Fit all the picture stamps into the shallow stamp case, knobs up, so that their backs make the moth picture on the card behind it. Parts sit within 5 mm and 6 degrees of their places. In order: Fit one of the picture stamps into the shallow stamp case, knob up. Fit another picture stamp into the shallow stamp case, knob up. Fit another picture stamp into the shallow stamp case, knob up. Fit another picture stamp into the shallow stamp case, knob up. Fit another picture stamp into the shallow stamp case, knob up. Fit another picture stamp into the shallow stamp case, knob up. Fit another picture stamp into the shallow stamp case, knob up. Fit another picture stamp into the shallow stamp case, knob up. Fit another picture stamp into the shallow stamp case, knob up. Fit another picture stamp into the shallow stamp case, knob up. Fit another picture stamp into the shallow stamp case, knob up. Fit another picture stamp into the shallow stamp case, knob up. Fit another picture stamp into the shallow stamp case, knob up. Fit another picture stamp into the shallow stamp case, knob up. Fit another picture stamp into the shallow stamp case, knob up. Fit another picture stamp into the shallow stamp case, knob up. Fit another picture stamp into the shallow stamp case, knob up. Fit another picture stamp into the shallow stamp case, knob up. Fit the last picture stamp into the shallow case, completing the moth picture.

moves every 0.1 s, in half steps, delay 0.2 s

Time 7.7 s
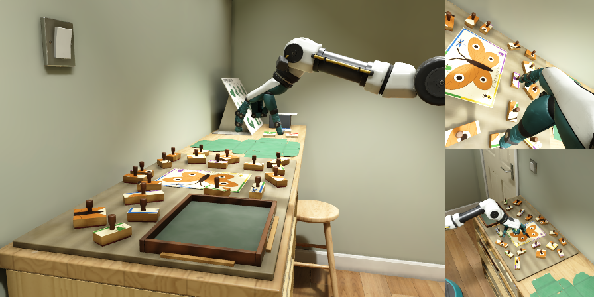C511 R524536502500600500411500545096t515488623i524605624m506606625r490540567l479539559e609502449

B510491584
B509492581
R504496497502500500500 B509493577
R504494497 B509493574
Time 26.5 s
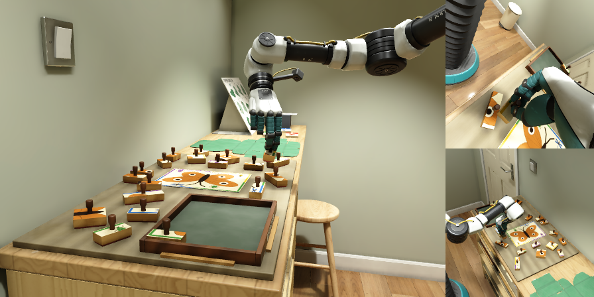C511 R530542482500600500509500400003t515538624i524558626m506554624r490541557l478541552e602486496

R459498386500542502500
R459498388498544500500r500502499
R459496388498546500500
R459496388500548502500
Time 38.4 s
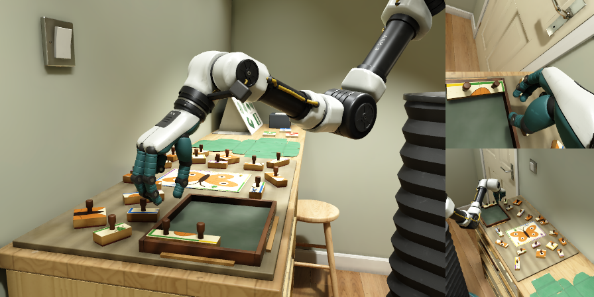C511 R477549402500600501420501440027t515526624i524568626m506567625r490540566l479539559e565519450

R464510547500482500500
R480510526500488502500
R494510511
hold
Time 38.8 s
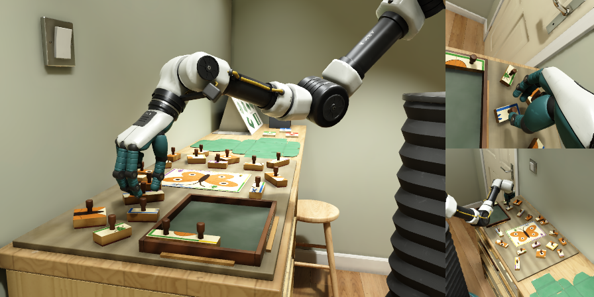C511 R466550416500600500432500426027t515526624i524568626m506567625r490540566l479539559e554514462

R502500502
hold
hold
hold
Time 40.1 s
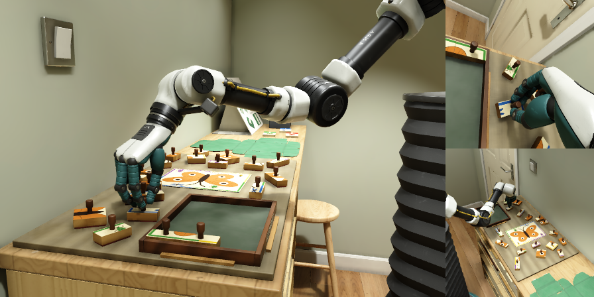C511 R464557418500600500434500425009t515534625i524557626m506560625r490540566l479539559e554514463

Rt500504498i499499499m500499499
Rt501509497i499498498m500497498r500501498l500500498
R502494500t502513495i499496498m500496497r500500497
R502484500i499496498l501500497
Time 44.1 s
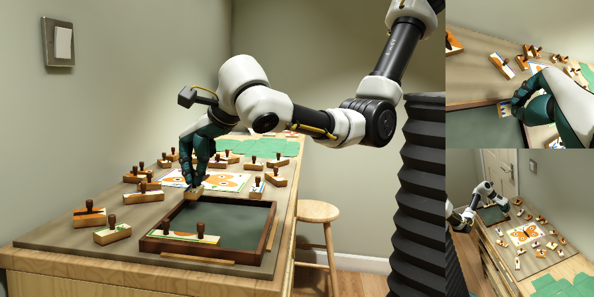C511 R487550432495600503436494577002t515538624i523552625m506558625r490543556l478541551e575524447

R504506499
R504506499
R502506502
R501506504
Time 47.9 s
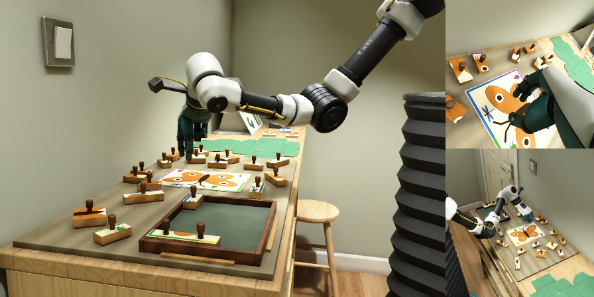C511 R478548484497600501476498597026t515526625i524567625m506567625r490540566l479540559e560518485

R506496623500532498500
R508494623500532498500
R510496620500532498500
R511498614500530500500
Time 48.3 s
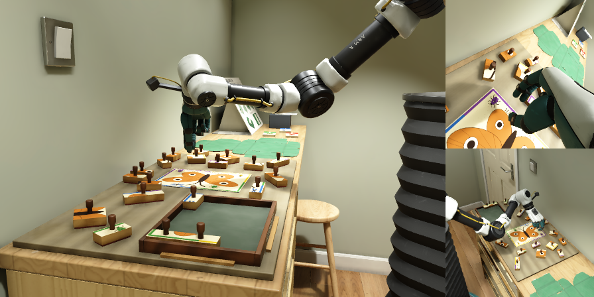C511 R478548508499600501498499600026t515526625i524567625m506567625r490540566l479540559e557511502

R512504597500524500500
R512510577500520500500
R509512551500514500500
R507510525
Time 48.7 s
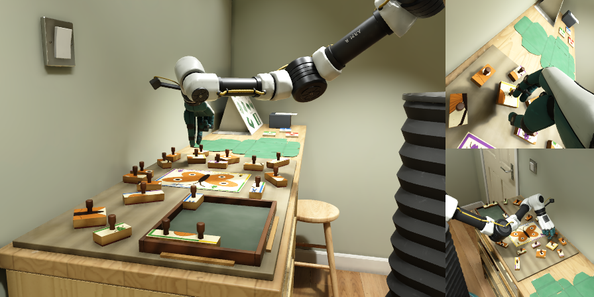C511 R479549531500600500518500598026t515526625i524567625m506567625r490540566l479540559e556502514

R504506509
R502502500500500500500
hold
hold
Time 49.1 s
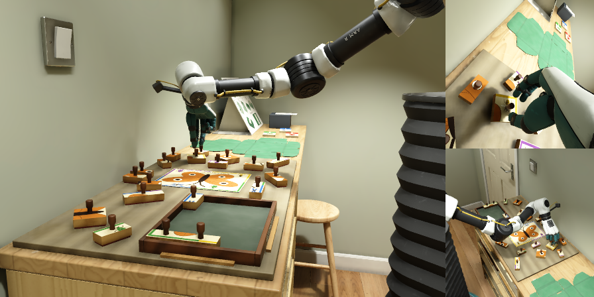C511 R480552538500600500524500597026t515526625i524567625m506567625r490540566l479540559e556500516

hold
R504506499t500506500i500495500m500495500
R504518499
R504524497t500506500i500495500m500495500
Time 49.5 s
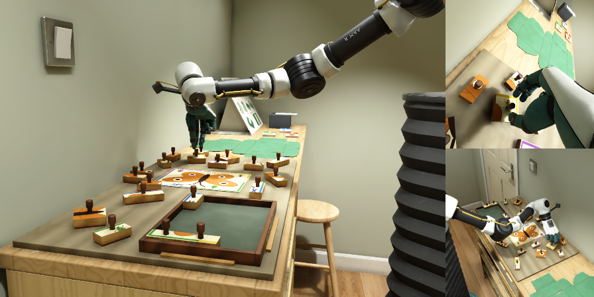C511 R480552538500600500524500597026t515526625i524567625m506567625r490540566l479540559e556500515

R502518498t500505500i500495500m500495500
R502508498t500505500i500495500m500495500
Rt500505500i500494500m500495500
Rt500505500i500494500m500495500
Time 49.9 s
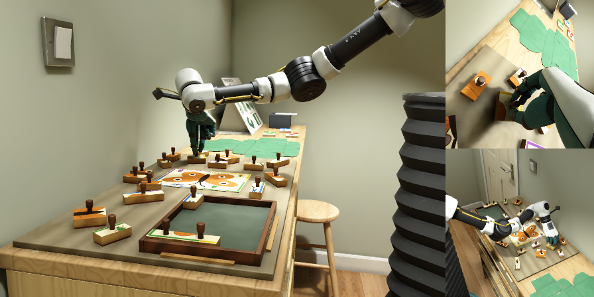C511 R480557538500600500524500597012t515533625i524560626m506560625r490540566l479540559e556502513

Rt500505500i500494500m500495500
R504498499t500503499i499498499m500499499
Rt501508497i499497498m500497498r500500498l500500499
Rt501512495i498496497m500496497r500500497l500500497
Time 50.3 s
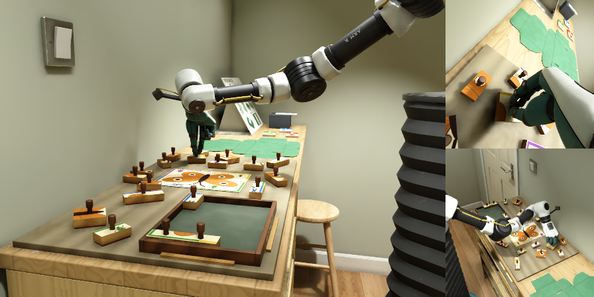C511 R480557538500600500524500597005t515536625i525555626m506556626r490540566l479540559e556502512

R504494497t501512496i499495498
R504484499m499495497r500500497
R502468500r500500497l501501498
R502450500i498494498l501501498
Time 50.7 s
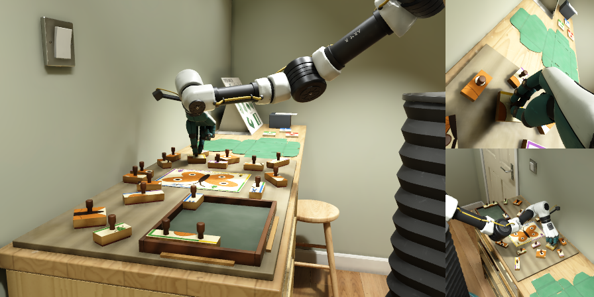C511 R480557538500600500524500597004t515538624i524556625m507556625r490540563l479540557e556502512

R503438493500498500500r500500497l500501498
R506436479500490500500
R510444464500482500500m500496499r500501497l500500498
R514462441500470500500
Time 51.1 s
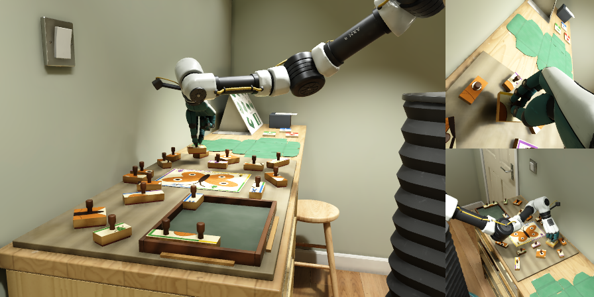C511 R480548538500600500523500597003t515538624i524557626m506556624r490540560l479541554e556499517

R516480420500458500500r500501498l500501498
R520494401500446498500
R521496392500440498500i499493497r500501498l500501498
R521498390500436498500
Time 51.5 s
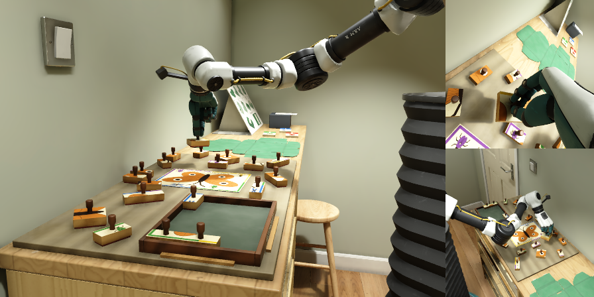C511 R482542525500600500501500600003t515538624i524557626m506556625r490541558l478541552e560496524

R519498393498436500500
R517498395498434500500r499502499
R518496397498434498500
R518498397500432498500
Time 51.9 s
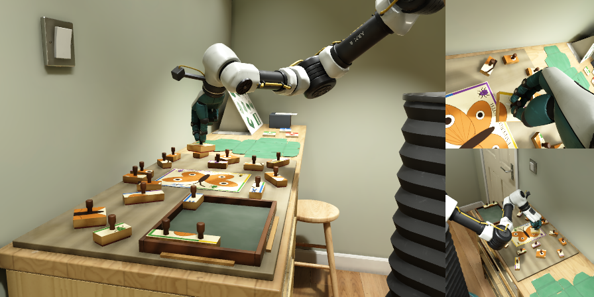C511 R486542504500600500459500591002t515538624i524556625m506556625r490542556l478542551e565501524

R516498399500430500500
R516498399498428500500
R517498401498428500500
R517498403498428498500
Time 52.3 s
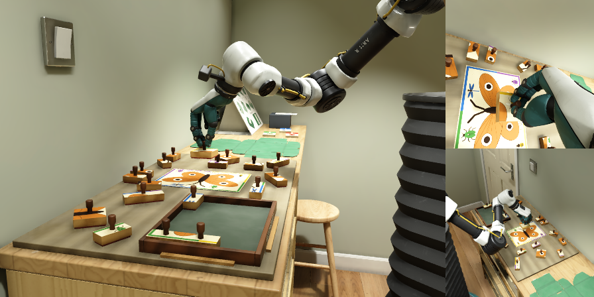C511 R489542485501600501422500563002t515538624i524556625m506556625r490543555l478542551e570510519

R518498407500428498500
R518498407500428498500
R518498407498426500500
R516498408498424500500
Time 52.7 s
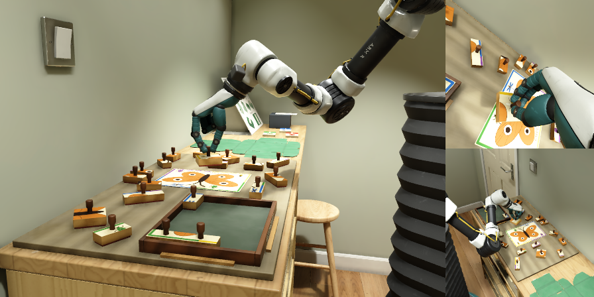C511 R493542466502600501402502518002t515538624i524556625m506556625r490543555l478542551e575517513

R516496410498422500500
R516498412498422498500
R514498412498422498500
R515498414498424498500
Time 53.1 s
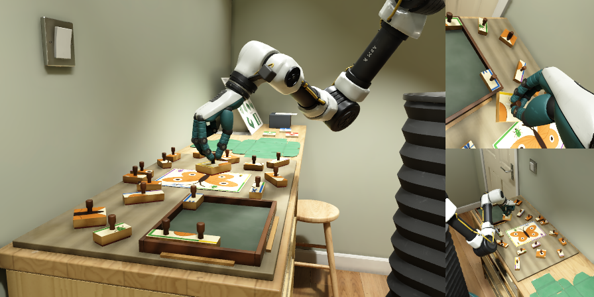C511 R496542449502600501405502468002t515538624i524556625m506556625r490543556l478542551e576521506

R515496414498422498500
R515496416498420500500
R515498418498420500500
R515498418498420498500
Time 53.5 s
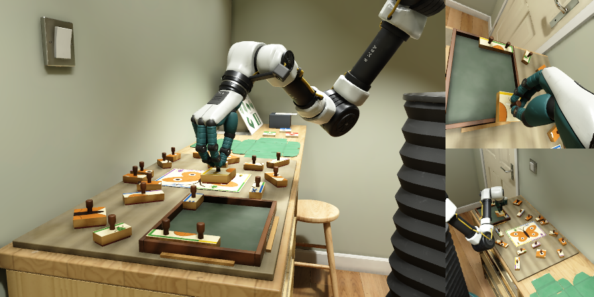C511 R499542432502600501434502425002t515538624i524556625m506556625r490543556l478542551e572523496

R516496420498420498500
R516496420498418498500
R514496422496420501500
R514496422496418501500
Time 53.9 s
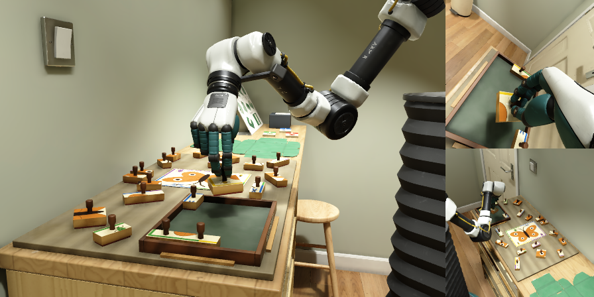C511 R502542416503600501483501401002t515538624i524556625m506556625r490543556l478542551e566523480

R515496424498418500500
R517496426498418500500
R517496426498418500500
R514496432498424500500
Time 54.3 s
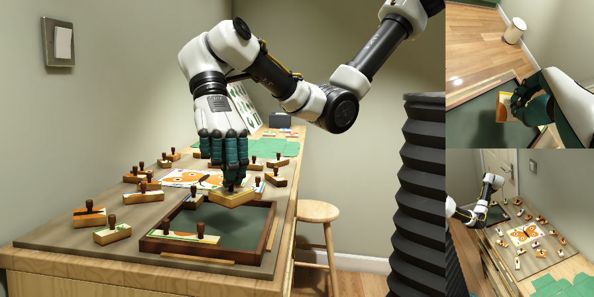C511 R504542401503600501537499407002t515538624i524556625m506556625r490543556l478542551e559517459

R514496441498434500500
R512500455498448500500
R509508470498464500500
R506522487500482500500
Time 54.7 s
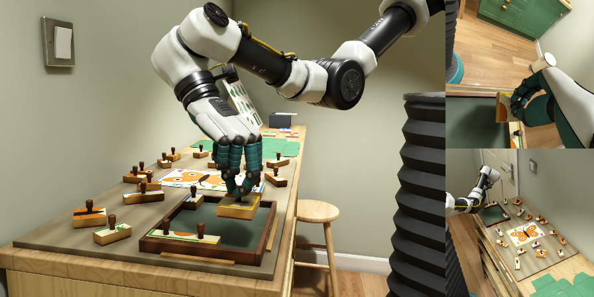C511 R506542388503600500577498436002t515538624i524556625m506556625r490543556l478542551e554504439

R503530495500492500500
R504532499
R502522498
R504512499
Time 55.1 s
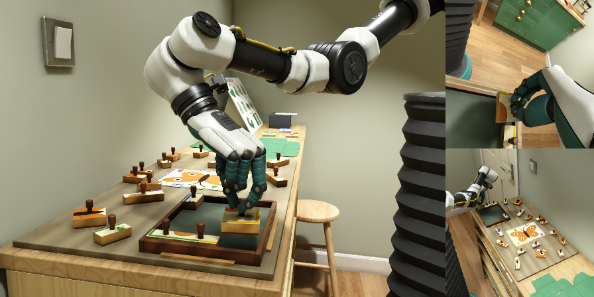C511 R507547386504600501584497446002t515538624i524556625m506556625r490543556l478542551e552496432

hold
hold
hold
hold
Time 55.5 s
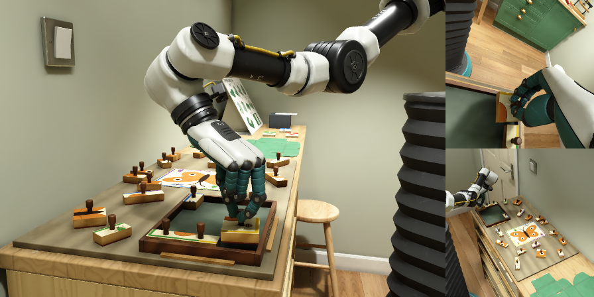C511 R507550386503600500584497446002t515538624i524556625m506556625r490543556l478542551e552496432

hold
hold
R502496502
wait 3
R504496501498506500500
R504496501496514501500
R502498502496516501500
R502498502496514501500
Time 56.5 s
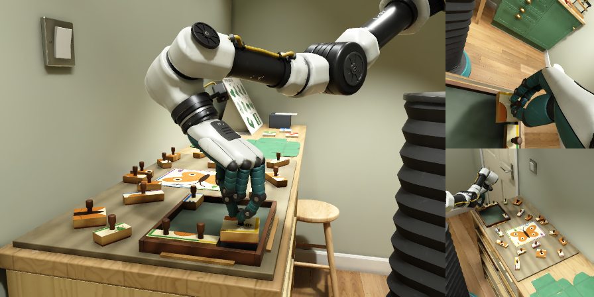C511 R507550386503600500583497444002t515538624i524556625m506556625r490543556l478542551e552497432

R502500500
R504504499498504500500
R504504499
R504506499
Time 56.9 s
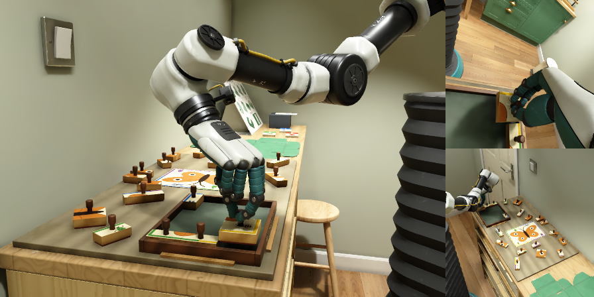C511 R507551386503600497578496438002t515538624i524556625m506556625r490543556l478542551e554502436

R502504500
R500502500
R500500500500500500500
R500502502
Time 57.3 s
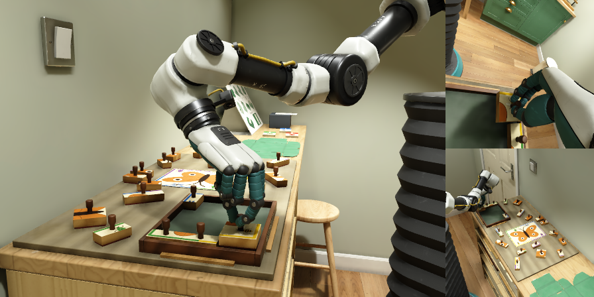C511 R507552386503600497578496438002t515538624i524556625m506556625r490543556l478542551e554502436

R502504500
R506504497
R507506493
R507508495
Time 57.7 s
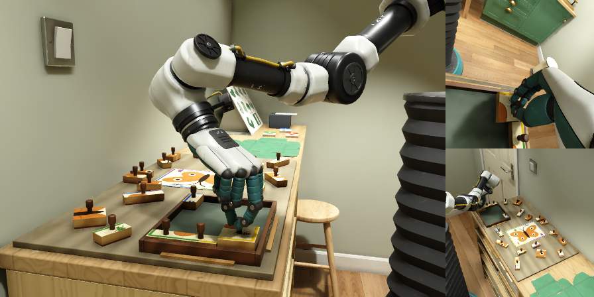C511 R506553386503600497578496437002t515538624i524556625m506556625r490543556l478542551e553501436

R504506497
R504502499
R504500499
Rt502510497i498493498m500496498
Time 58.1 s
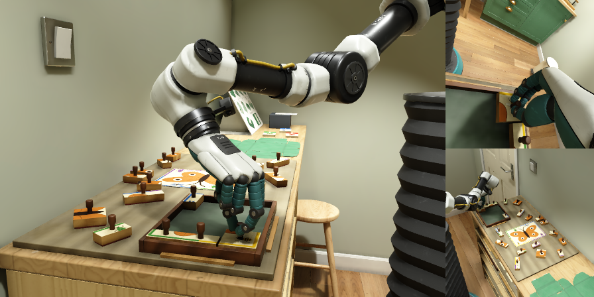C511 R507555385503600497578496438002t515538624i524556625m506555625r490543556l478542551e553501435

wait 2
Rt501505498i499496498m500498499
Rt500501500i500500499m500500501
Rt500498500i500503500m500502500
Rt500496500i500505500m500505500
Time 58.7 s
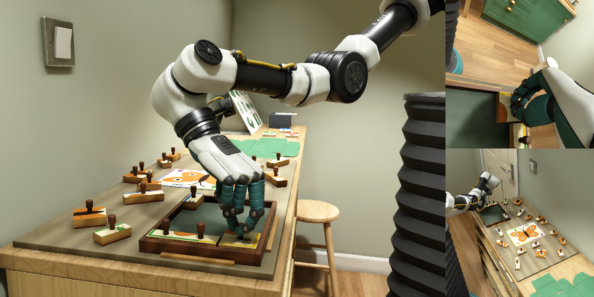C511 R507556385503600497578496438003t515538624i524556625m506555625r490543556l478542551e553500435

Rt500490499i501511500m500511499r500499502l500499501
Rt500489500i500510500m500511500r501496503l501498505
Rt500493500i499506500m500507500r500499505l500498504
Rr500499504l501498506
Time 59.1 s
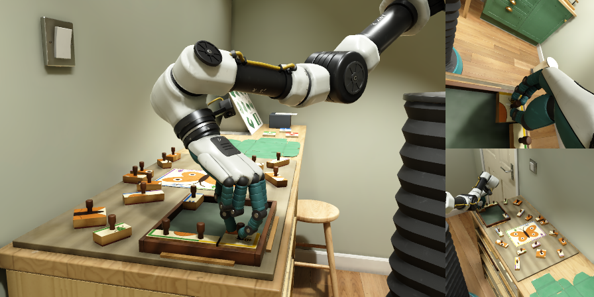C511 R507556385503600497578496438017t515531624i525564625m506563625r490542556l478541551e553501435

R502492502r500500506
R502482500l501499504
R502472502r500500504
R502462502498500502500r500500502
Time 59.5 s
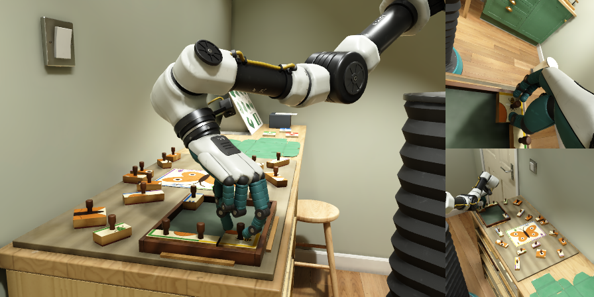C511 R507555385503600497578496438026t515526624i524568625m506567625r490540563l479539558e554501435

R499462514495500505500
R492468534489500508500
R488478565486500511500
R483484595482500513500
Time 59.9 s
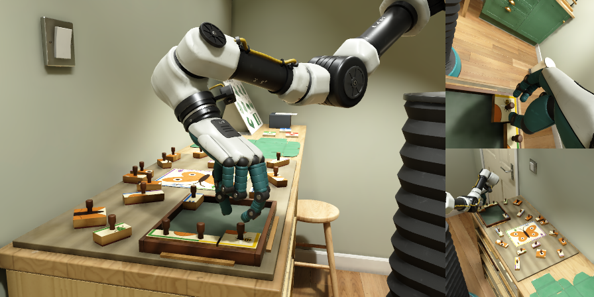C511 R506549387501600495578496438026t515526624i524568625m506567625r490540566l479539559e554502436

R484488621482500513500
R490492634486500513500
R501494640492500510500
R515494640
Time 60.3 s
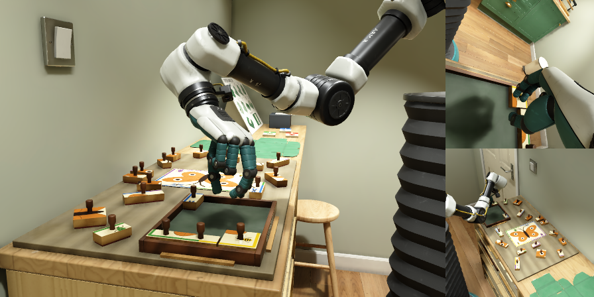C511 R502546405492598483578496438026t515526624i524568625m506567625r490540566l479539559e555512455

R529496637502498500500
R543500633508498497500
R555504624513500494500
R563506610516500489500
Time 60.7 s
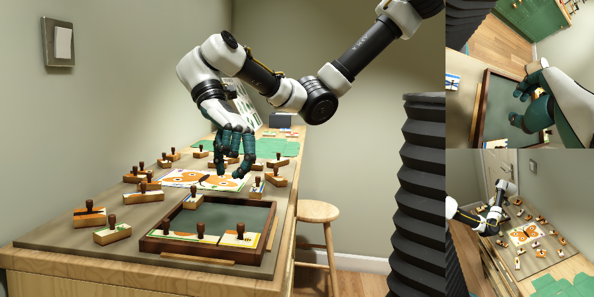C511 R504546429489598481579497438026t515526624i524567625m506567625r490540566l479539559e556515487

R561512590518500487500
R551518568520500486500
R534520543518500489500
R518518521
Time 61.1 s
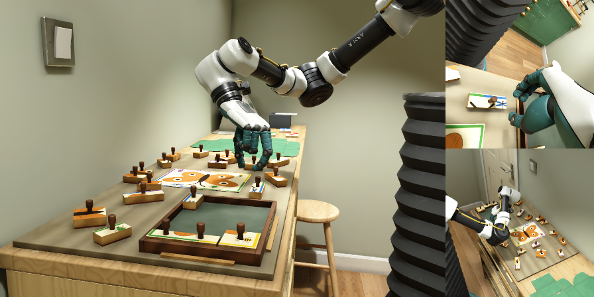C511 R517548454495600493579499438026t515526624i524567625m506567625r490540566l479539559e561506514

R507510507506500497500
hold
R502498498
hold
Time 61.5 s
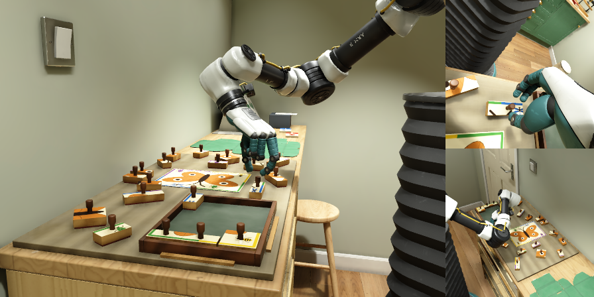C511 R520552459500600500579500438026t515526624i524567625m506567625r490540566l479539559e563505518

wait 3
R500498498
hold
hold
R502498498
hold
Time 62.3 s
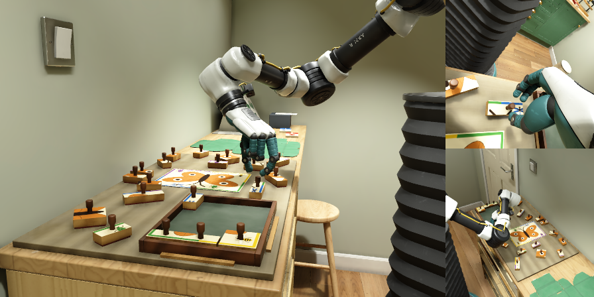C511 R520552459500600500579500438026t515526624i524567625m506567625r490540566l479539559e563506517

hold
R502508500t500504500i500496500m501496500
R502520500
R502526500t500504500
R502520498t500504500i500496500m500496500
R502510498i500496500m500496500
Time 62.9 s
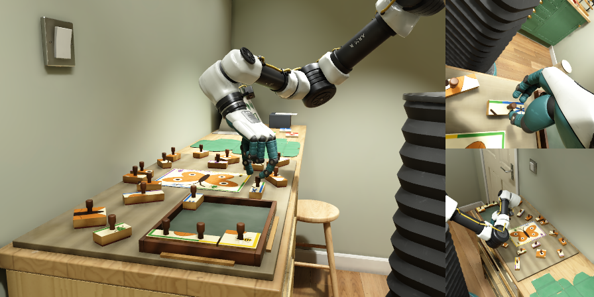C511 R520554459500600500579500438021t515529624i524565625m507565625r490540566l479539559e563507516

Rt500504500i500496500m500496500
Rt500504500i500496500m500496500
Rt500504500i500496500m500496500
Rt500504500i500496500m500496500
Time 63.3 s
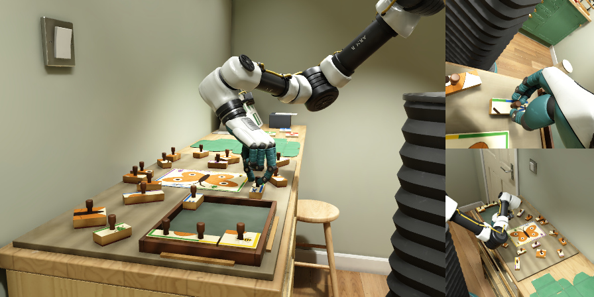C511 R520557459500600500579500438012t515533624i524560625m507560625r490540566l479539559e564509514

Rt500502500i500495500m500496500
Ri500499500m499500500
R500496498t501506498i499498499m499499499r500500499
R500486500t501510496i499497498m499497498r500500497l500501498
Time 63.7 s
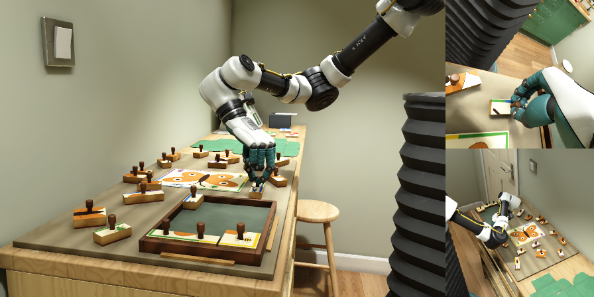C511 R520557459500600500579500438006t515535625i524557626m507556625r490540566l479539559e564509514

R500470498t501511496i499495498m500495498l501500497
R502452498t500506498i499496498m500497499r500500497l501501497
R501438496502504500500i499495499r500500497l501501497
R497436492500514500500
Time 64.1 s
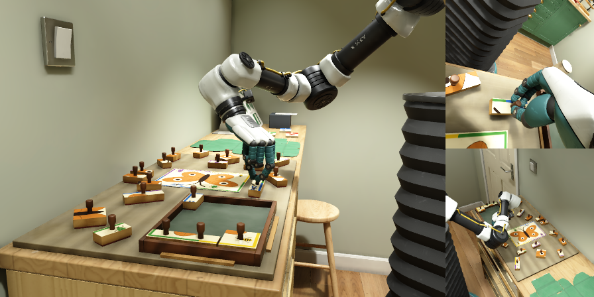C511 R520555459500600500579500438003t515538623i524557625m506556625r490540563l479539558e563507515

R489446486500528500500r500500497l500500498
R482466477500546500500t501506498i499495498l500500498
R476484468500564500500t501507498r500501497l500500498
R470494461500578500500m500496499l500501498
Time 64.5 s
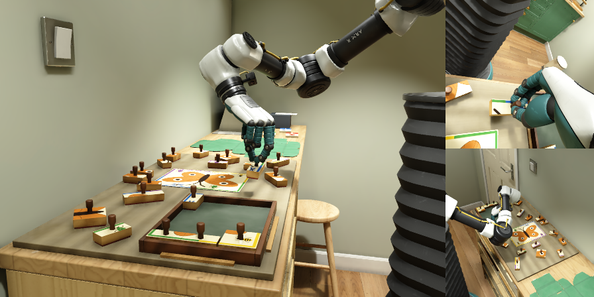C511 R519544458500600500573500431004t515538624i524557626m506556625r490540560l479540555e560499521

R468496457500584502500t501509497i498495498m500496498
R465496455498588502500r499501498l500501499
R465498455498590502500l500501499
R465498455498592502500i499494498
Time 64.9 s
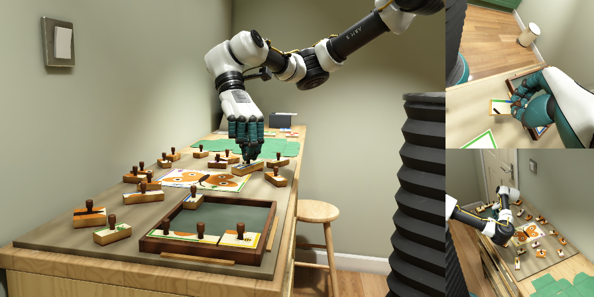C511 R514542452500600501540501408003t515537624i524556625m506555625r490541558l479540552e561495525

R465498454498590502500r500502499
R465498454501590504500
R463498454501590504500
R463498454501592504500
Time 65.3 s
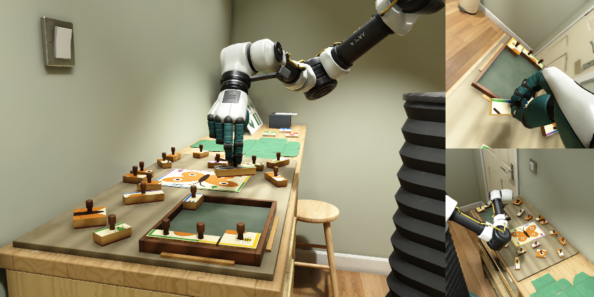C511 R506542443500600500473500404003t515538624i524556625m506555625r490542556l478542551e567504522

R465500455500590502500
R465500455500590502500
R465498455500592502500
R467498455502590502500
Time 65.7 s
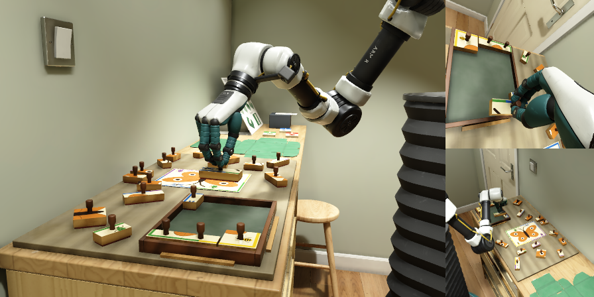C511 R499542434499600500423499436003t515538624i524556625m506555625r490543556l478542551e576526494

R469498455502590502500
R467498453502590502500
R467498455500590502500
R470496459501582504500
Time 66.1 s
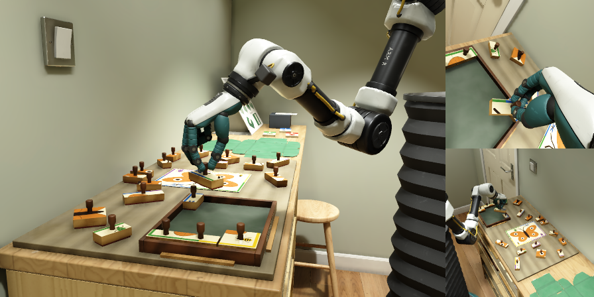C511 R492542427499600500401499484003t515538624i524556625m506555625r490543556l478542551e580530461

R475496464501572504500
R483500473500556502500
R489508482500540500500
R496522491500522500500
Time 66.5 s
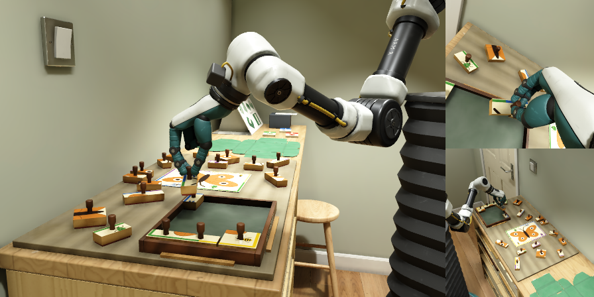C511 R485542418497600501411497546003t515538624i524556625m506555625r490543556l478542551e575522442

R499530496
R504532497
R504524499
R504512499
